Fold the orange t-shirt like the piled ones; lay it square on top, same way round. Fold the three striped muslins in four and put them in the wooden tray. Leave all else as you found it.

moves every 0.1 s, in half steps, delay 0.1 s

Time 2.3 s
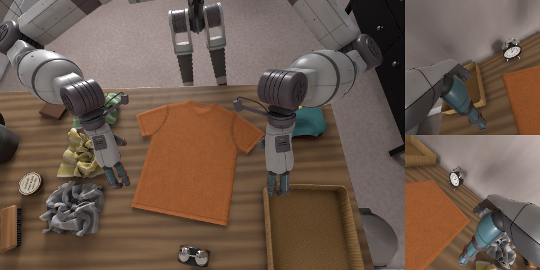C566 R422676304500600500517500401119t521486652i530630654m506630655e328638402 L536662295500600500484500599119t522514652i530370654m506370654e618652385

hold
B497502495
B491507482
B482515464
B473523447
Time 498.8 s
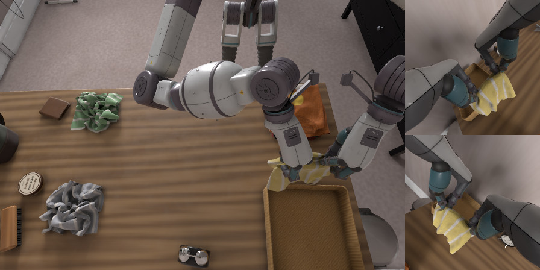C566 R550652297508600502529500404000t516555652i531566656m506578652e447659363 L578652297491600503533500595000t522454653i530436655m506436651e687627378

B506520500
B505517500
B504513500
B502510500
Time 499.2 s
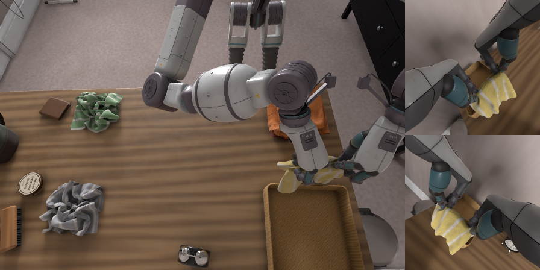C566 R558652295508600502529500404000t516555652i531566656m506578652e456659360 L585652294491600503533500595000t522454653i530436655m506436651e695627375

B501506500
hold
hold
hold
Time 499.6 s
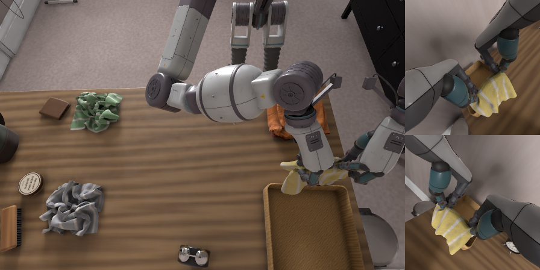C566 R560652295508600502529500404000t516555652i531566656m506578652e459659360 L587652294491600503533500595000t522454653i530436655m506436651e698627374

hold
hold
hold
hold
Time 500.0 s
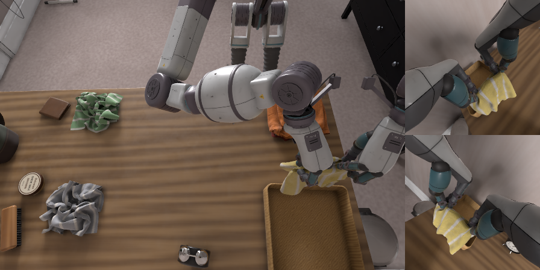C566 R560652295508600502529500404000t516555652i531566656m506578652e458659360 L587652294491600503533500595000t522454653i530436655m506436651e698627374

R500500500
hold
L500500500
hold
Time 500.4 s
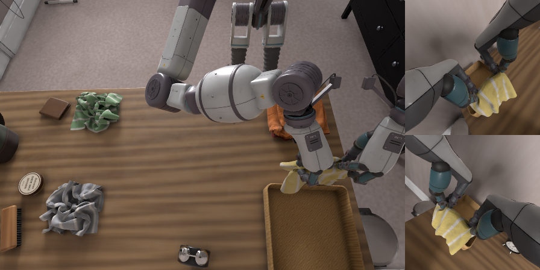C566 R560652295508600502529500404000t516555652i531566656m506578652e459659360 L587652294491600503533500595000t522454653i530436655m506436651e698627374

hold
hold
hold
hold
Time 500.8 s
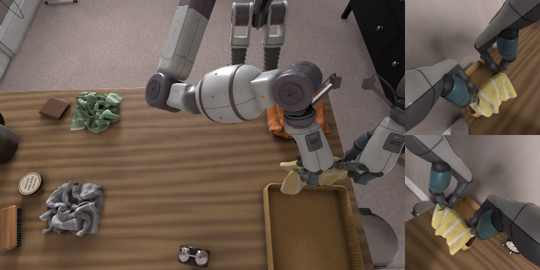C566 R560652295508600502529500404000t516555652i531566656m506578652e459659360 L587652294491600503533500595000t522454653i530436655m506436651e698627374

Rt510533484
hold
hold
hold
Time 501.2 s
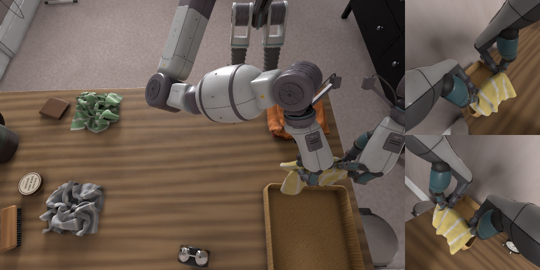C566 R560652295508600502529500404000t516556651i531566656m506578652e459659360 L587652294491600503533500595000t522454653i530436655m506436651e698627374

hold
hold
hold
hold
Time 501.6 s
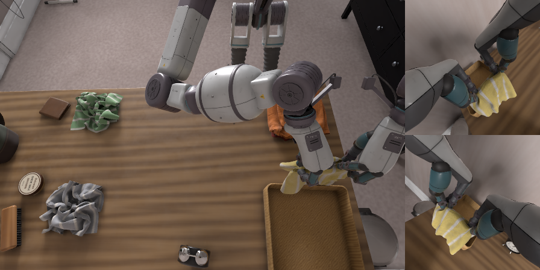C566 R560652295508600502529500404000t516556651i531566656m506578652e459659360 L587652294491600503533500595000t522454653i530436655m506436651e698627374

hold
hold
R499500507 L500500506
R497502514 L499502516
R496502524 L498502525
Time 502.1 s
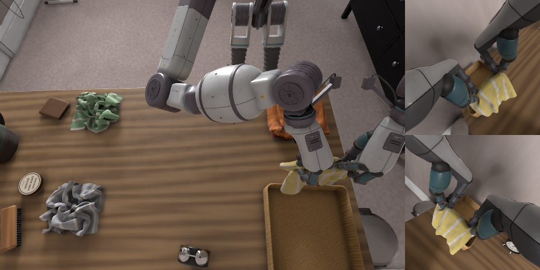C566 R560652295508600502529500404000t516556651i531566656m506578652e458659360 L587652294491600503533500595000t522454653i530436655m506436651e698627374

R498502531500498500500 L496504533
R496508535 L495508534500498500500
R498516537 L496516535
R498524534 L498524534501498499500
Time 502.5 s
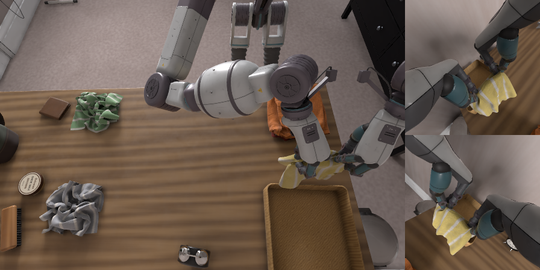C566 R559653301508600502530499405000t516556651i531566656m506578652e457661362 L586653300491600502532501595000t522454653i530436655m506436651e699627376

R498528528 L498528531
R497534517 L499534518
R497538506 L497538506
R500536489503498500500m500496498 L500538489503500500500
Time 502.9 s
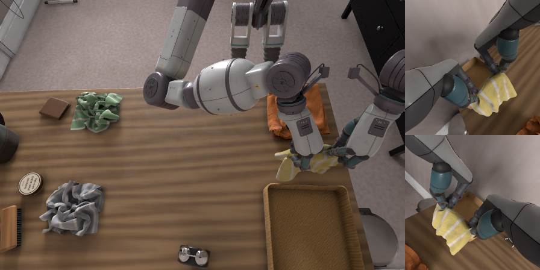C566 R559658306508600502530499405000t515556651i531566656m506578652e454665366 L586658306492600503531500595000t522454653i530436655m506436651e701630379

R500530475 L500530475504500499500
R499520463504500501500 L499520463e487500485
R501512459 L501512459504500499500
R501504456503500500500 L501504456
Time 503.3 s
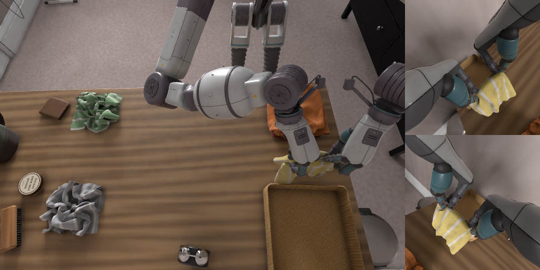C566 R559665302508600504531501405000t515556651i531566656m506578652e454667367 L586665302492600505531498595000t522454653i530436655m506436651e699632378

R499504458503500500500 L499504458504500499500
R498502456503500503500 L501502456
R499502458 L501502456501500499500
R501504456501500501500 L501506456501500499500
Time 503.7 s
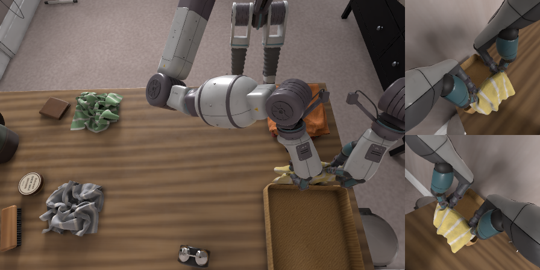C566 R559665294507600507531504405000t515556651i531566656m506578652e457664364 L586665293493599508531495595000t522454653i530436655m506436651e695632374

R499506458503502500500e510486484 L502506458504500499500
R498508456504502501500 L499506458
R499508458504500501500 L499508458503500497500
R499510458 L499510458503500497500e480496478
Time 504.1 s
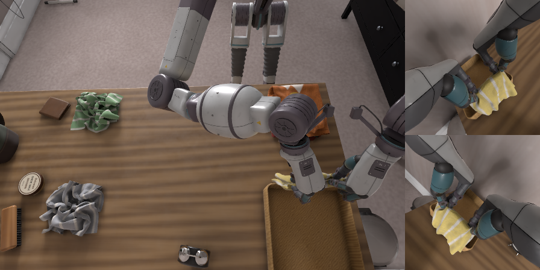C566 R559666285506599509530507405000t515556651i531566656m506578652e460662361 L586666285494599510531492595000t522454653i530436655m506436651e691633369

R499510458503500500500 L501512459504500499500e477496478
R498514459 L501512459e480498480
R501512459503500503500 L501512459503500500500
R499516460503500503500 L502514458503500497500
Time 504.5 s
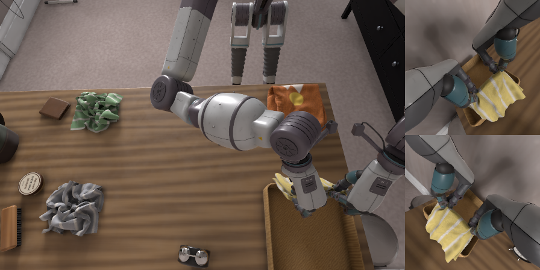C566 R559668277506599512531510405000t515556651i531566656m506578652e463660358 L585669276495599513531489594000t522454653i530436655m506436651e686632365

R499512458504500501500 L502514458503500497500
R498516459 L501516459504500499500
R498516459504502501500 L501518462
R499520460 L499518460503498497500
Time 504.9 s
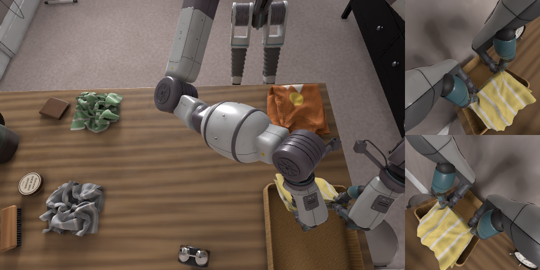C566 R559672269505599515531513406000t515556651i531566656m506578652e467658355 L586672268496599516531486594000t522454653i530436655m506436651e681633361

R501520462503500503500 L502520460503498497500
R499522463503500503500 L501522462504500499500
R498520462504500501500 L501522462504500499500
R499524463 L499522463
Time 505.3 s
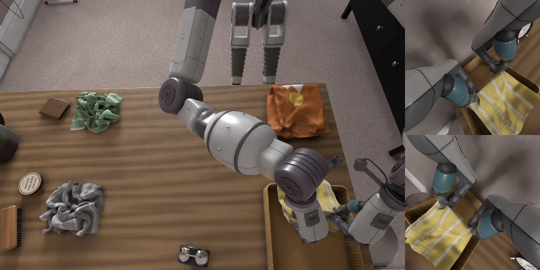C566 R559676261503598518530516406000t515556651i531566656m506578652e472656353 L586676261497598519531483594000t522454653i530436655m506436651e676634357

R498526465503500500500 L501524465503500497500e474496483
R497528466503500503500 L501526467503500497500
R500526466503500503500 L501524465504500499500
R500530466503500503500 L502528466
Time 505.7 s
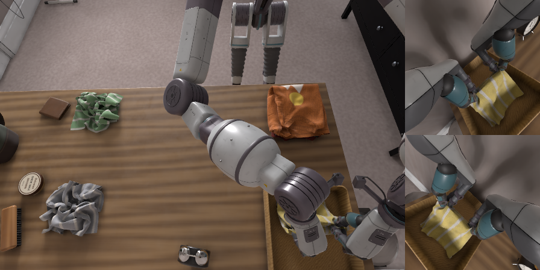C566 R559680254503598521530519407000t515556651i531566656m506578652e476654350 L585680254498598522531480593000t522454653i530436655m506436651e670633353

R500530466504500501500 L502530466503500497500
R498530467 L502530469503500497500
R498530470501500501500 L501530470
R497532472501500501500 L502532472501500499500
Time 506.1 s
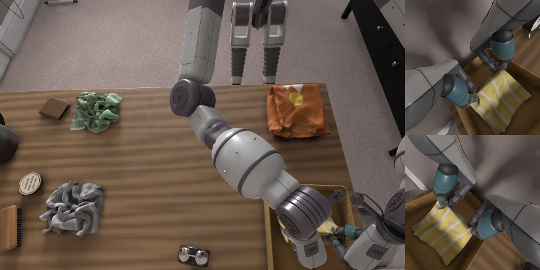C566 R559686248502597524530523407000t515556651i531566656m506578652e482653348 L585686247499597525530477592000t522454653i530436655m506436651e663635350

R498534473501500501500 L501534473501500499500
R498536473501502501500 L501534473501500499500
R498536476 L501534476501500499500
R500532477501500501500 L502532477
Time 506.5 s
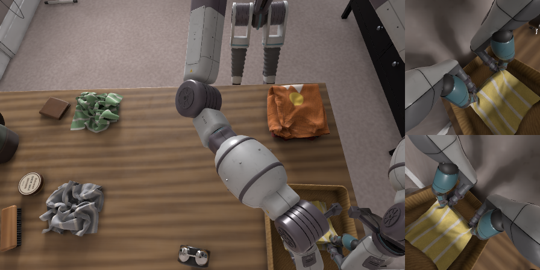C566 R559693242501597526530524408000t515556651i531566656m506578652e487651347 L585693242499596527530475592000t522454653i530436655m506436651e657636347

R497530480 L503530480
R498524484 L501524484
R498520490 L501518490
L501508496
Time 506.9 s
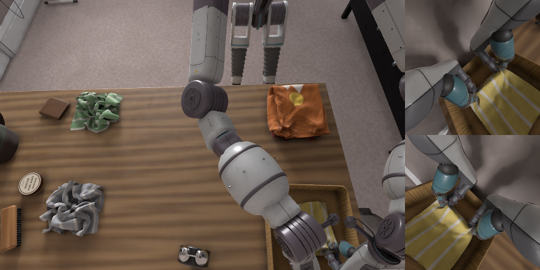C566 R559699238501596527530526408000t515556651i531566656m506578652e492650346 L585699238499596527530474592000t522454653i530436655m506436651e652638346

L501502499
R497500500
L503500500501500499500
R497502500
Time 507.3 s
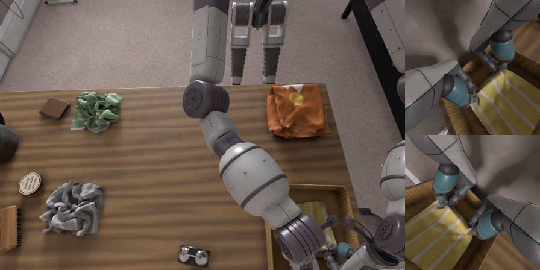C566 R559700238501596527530525408000t515556651i531566656m506578652e492651345 L585700237500596527530474592000t522454653i530436655m506436651e651638346

hold
hold
R499502501t510527487i497474488m500497499 L503500503t504467486i498524489m501502499
R499504504t508507496i498492496m500501501 L503502503t502485493i499503498m500493501
R497506506t507483501i499513500m500506502e490500502 L503504506t500507499i499487500m500483503
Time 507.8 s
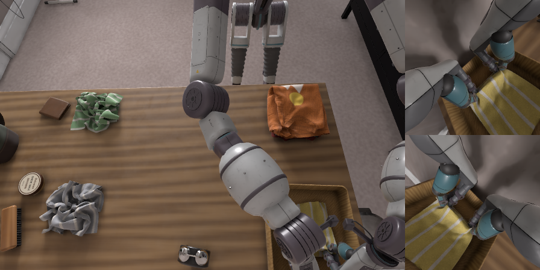C566 R559700238501596527530525408000t515556651i531566656m506578652e492651346 L585700237500596528530474592000t522454653i530436655m506436651e650638345

R499508507t507475502i499519500m500507502 L503506506499500501500t500516501i499482500m500482503
R499506504t506473503i499523500 L503504506t500521502i500478500m500485502
R503508506t501486501i500511499 L500504506t500512501i500489499m500494501
Rt500496500i500502499 L500502503t500503500i500498499m500499500
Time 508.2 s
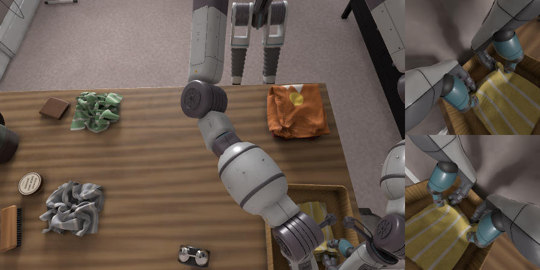C566 R559701239501596526529525408024t521538652i530580656m506584654e491651346 L586701238499596527530474592023t522463653i530421656m506418654e652639346

Rt500501500
Ri500498500
hold
hold
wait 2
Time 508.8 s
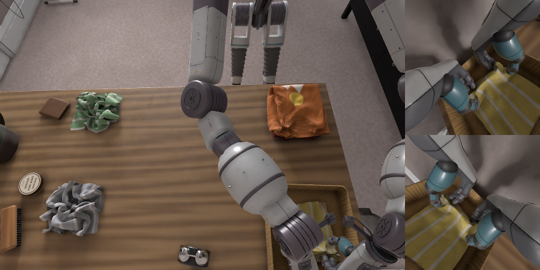C566 R559702239501596527529525408034t522530653i530585655m506585654e491651346 L586701238499596527530474592034t522469653i530415655m506414655e652639347

R500498500 L500498500
R499492501 L500492500e507490498
R499482501 L501482501497500500500
R500470503497500500500 L501470501
R500460503496500499500 L503460503496500501500
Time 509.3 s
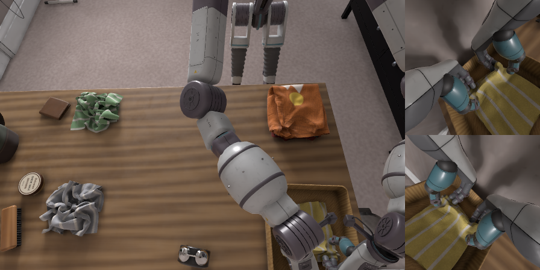C566 R559700239501596526529525408034t522530653i530585655m506585654e490651346 L586700239500597526530475592034t522469653i530415655m506414655e654638346

R497454506496500499500 L503452506496500501500
R493452507496500499500 L504450510496500501500
R493450513493498499500 L506450514493502502500
R490454521493496499500 L509454520493504502500
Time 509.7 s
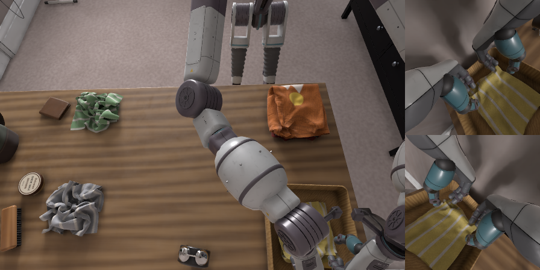C566 R558690240501597523530521407034t522530653i530585655m506585654e487650346 L587690240499597523531479593034t522469653i530415655m506414655e658635347

R491458530493494499500 L510460530493506502500
R488460533492494500500 L512460534492506500500
R486462537492492500500e451506516 L513464538492508500500e550488526
R485464538492492500500e451504516 L513464538492508500500
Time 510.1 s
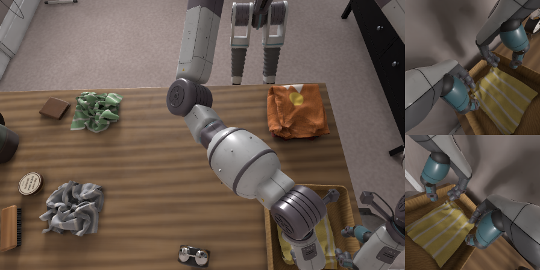C566 R556682246501599516533515407034t522530653i530585655m506585654e479652348 L589682245499599516534485593034t522469653i530415655m506414655e666634351

R485466538492492500500 L516464538493508502500
R486468540493492499500 L515468539493508502500
R486466540493492499500 L515466539492508500500
R486464540492492500500 L513464538492508500500
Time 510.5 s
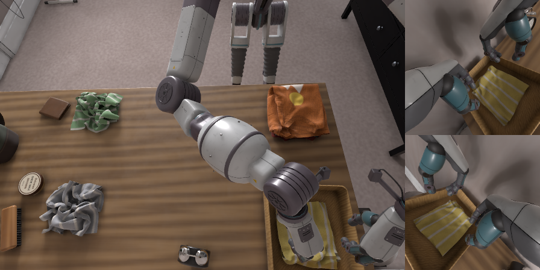C566 R553675253500600510539509408034t522530653i530585655m506585654e470654352 L592675252500599510539491591034t522469653i530415655m506414655e676632357

R488464538492492500500 L513464538492508500500
R486466537492492500500 L513466538492508500500
R488468536493492499500 L512470537493508502500
R486472531494494500500 L513472532494506500500
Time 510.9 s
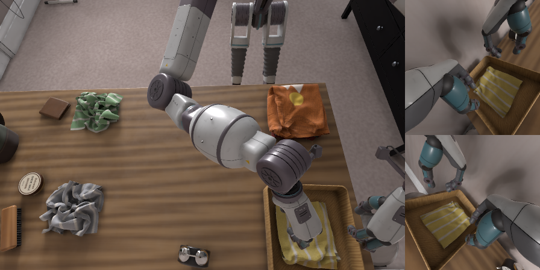C566 R551668260500600504543503410034t522530653i530585655m506585654e462655355 L594668259500600504544496590034t522469653i530415655m506414655e684631363

R490476524496494499500 L509478525496506501500
R493484518497496500500 L506484517497504500500
L503494508
L501498504500500500500
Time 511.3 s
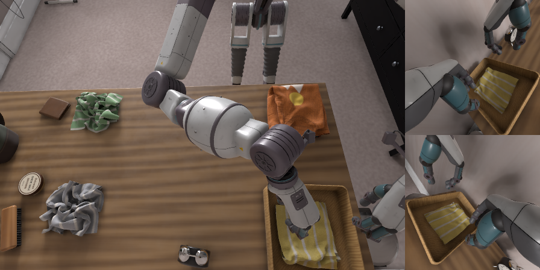C566 R549663265500600499547499411034t522530653i530585655m506585654e457655358 L596663264500600500547500588034t522469653i530415655m506414655e689630367

hold
hold
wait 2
B499498500
B499494500
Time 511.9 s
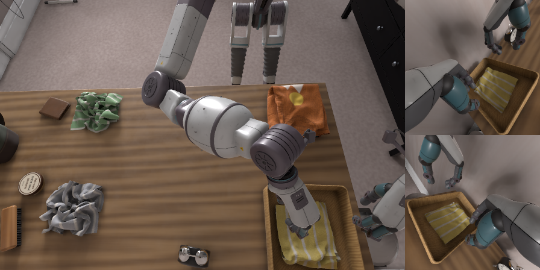C566 R549663265500600500546500411034t522530653i530585655m506585654e457655358 L597663265500600500547500588034t522469653i530415655m506414655e690630367

L499500499 B498490500
B497487500
B496485500
B496482500
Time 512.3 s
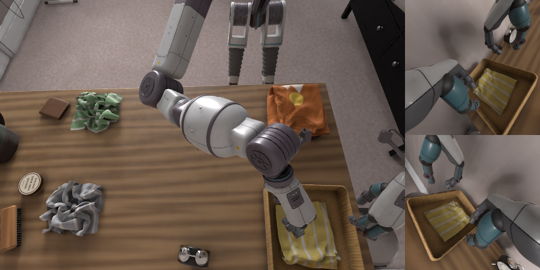C566 R545663266500600500546500411034t522530653i530585655m506585654e454655359 L593663265500600500547500588034t522469653i530415655m506414655e686630368

B496479500
B495475500
R497500500 B494473500
B493470500
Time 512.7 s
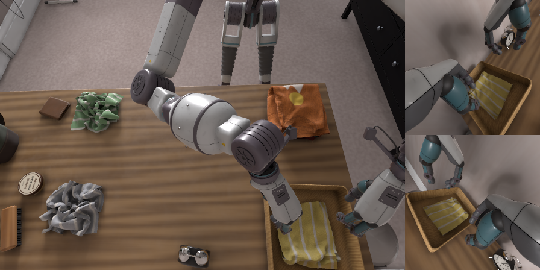C566 R538663268500600500546500411034t522530653i530585655m506585654e446655361 L586663267500600500547500588034t522469653i530415655m506414655e678630370

B493468500
B492466500
L500500500 B492464500
B492463500
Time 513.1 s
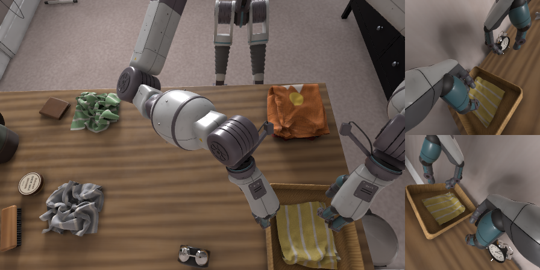C566 R525663271500600500546500411034t522530653i530585655m506585654e433655364 L573663270500600500547500588034t522469653i530415655m506414655e666630373

B492461501
B491460501
B490458500
B490457500
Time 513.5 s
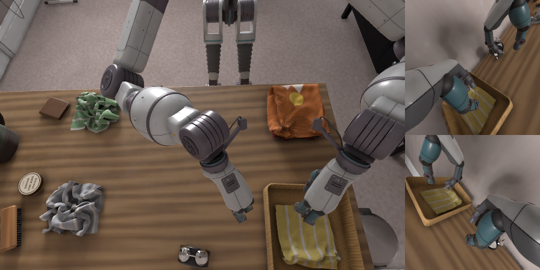C566 R510663275500600500547500412034t522530653i530585655m506585654e418655367 L558663274500600500547500588034t522469653i530415655m506414655e651630377

B490457500
B491457500
B491457500
B491457500
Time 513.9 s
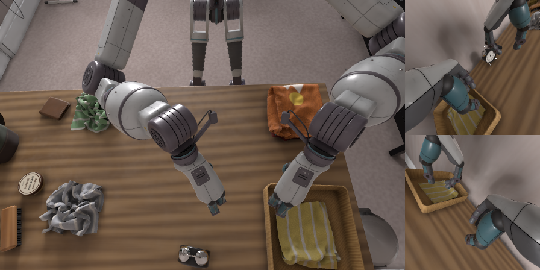C566 R495663279500600500547499412034t522530653i530585655m506585654e401655371 L543663278500600500547500588034t522469653i530415655m506414655e634630381

B490457500
B490458500
B491459500
B491460500
